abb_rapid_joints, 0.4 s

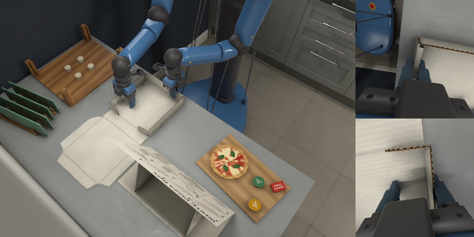R joints -14 28 66 -2 -91 13, 600 -97 16, 6 -3 -100, 2 -100 3, 66. L joints -25 6 100 0 -107 115, 435 54 32, 0 0 -100, 100 0 0, 13. Torso joints 712. Base. Camera 1082 635 1109, -42 -37 -83, -65 76 -1
T_ROB_R: MoveAbsJ [-13.8,28.3,65.6,-2.3,-91.1,12.6], vmax, fine, tool0;
T_ROB_R: g_MoveTo 65.9;
T_ROB_L: MoveAbsJ [-24.6,6.4,100.3,-0.2,-106.8,114.7], vmax, fine, tool0;
T_ROB_L: g_MoveTo 13.2;
Set_torso [711.7];
Set_base [0.0,0.0,0.0];

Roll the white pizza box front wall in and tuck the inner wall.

T_ROB_R: MoveAbsJ [-14.1,28.5,63.1,-3.4,-89.7,12.7], vmax, fine, tool0;
T_ROB_L: MoveAbsJ [-22.7,11.4,92.2,3.5,-111.9,114.0], vmax, fine, tool0;
T_ROB_L: g_MoveTo 0.0;
Set_base [0.0,0.1,0.0];
